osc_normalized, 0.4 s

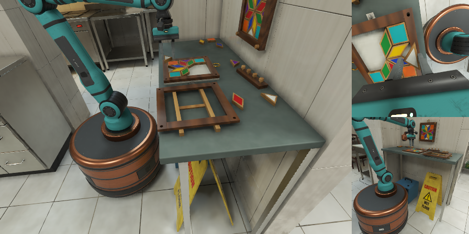R 421 -105 947, 0 -11 -99, -100 2 0, 39. Camera 396 -921 1232, 4 78 -63, 99 -10 -6

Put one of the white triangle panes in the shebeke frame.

[0.034, 0.005, -0.171, 0.000, 0.000, 0.000, 0.99]
